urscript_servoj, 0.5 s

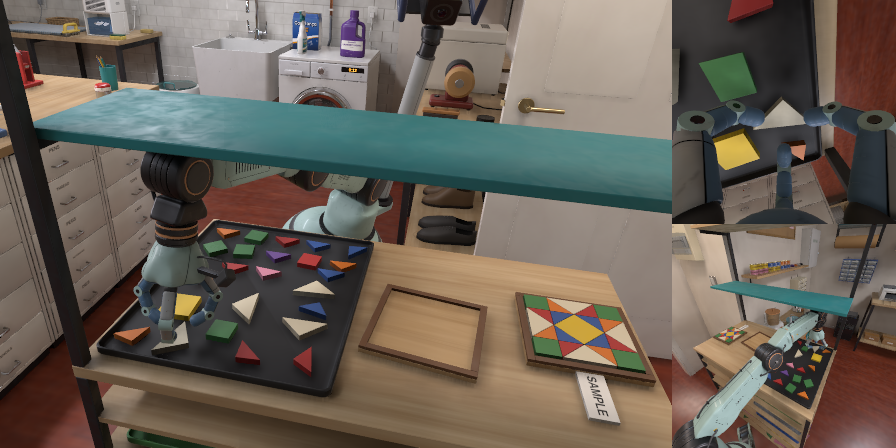R joints 78 55 24 14 88 26, 191 -687 32, 5 -17 -98, -20 -97 15, 48, tips 0 -32 133, 28 16 133, -28 16 133. Torso joints 50. Base. Camera 776 -973 547, -59 66 -47, 73 69 4
servoj([1.3666, 0.9601, 0.4102, 0.2439, 1.5439, 0.4468])
rq_move(170)
set_thumb([0.000, -0.032, 0.133])
set_index([0.028, 0.016, 0.133])
set_middle([-0.028, 0.016, 0.133])
set_torso([0.050])
set_base([0.000, 0.000, 0.0000])

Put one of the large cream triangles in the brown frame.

servoj([1.3596, 1.0025, 0.3532, 0.2433, 1.5694, 0.4568])
rq_move(187)
set_thumb([0.000, -0.028, 0.133])
set_index([0.024, 0.014, 0.133])
set_middle([-0.024, 0.013, 0.133])
set_base([0.000, 0.000, -0.0001])
